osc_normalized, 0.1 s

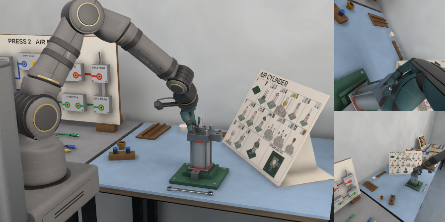R 476 -253 947, 4 -17 -99, 97 23 0, 1, tips 13 28 91, 16 46 92, 6 38 53. Base. Camera -854 -682 1414, 90 34 -27, 35 -94 -2

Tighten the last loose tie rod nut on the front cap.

[0.000, 0.000, 0.000, -0.011, 0.007, -0.013, 0.99, 0.000, 0.000, 0.000, 0.000, 0.000, 0.000, 0.000, 0.000, 0.000, 0.000, 0.000, 0.000]
